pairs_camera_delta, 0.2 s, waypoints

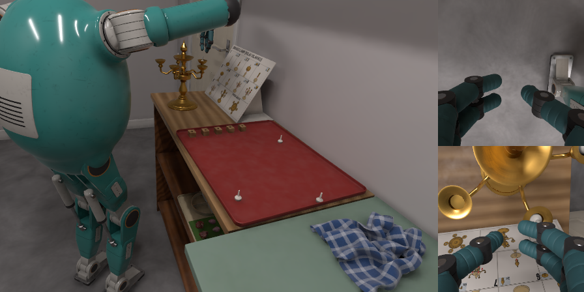R -59 -444 1269, -19 84 52, -33 -55 77, 15, tips 0 -17 145, 12 15 147, -12 16 146. L -769 155 1443, -8 87 49, 90 28 -34, 20, tips 0 19 146, 12 -18 147, -12 -18 147. Base. Camera 1314, 8 -88 -48

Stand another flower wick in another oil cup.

R: position x=+51 y=+16 z=-29 rotation rx=-0.2 ry=+0.1 rz=-0.3 thumb thumb_x=+0 thumb_y=-1 thumb_z=+0 index index_x=+0 index_y=+1 index_z=+0 middle middle_x=+0 middle_y=+0 middle_z=+0 | L: position x=+0 y=+0 z=+0 grip=+1 thumb thumb_x=+0 thumb_y=+0 thumb_z=+0 index index_x=+0 index_y=+0 index_z=+0 middle middle_x=+0 middle_y=+0 middle_z=+0 | base forward=+0 left=+0 turn_left=+0.0
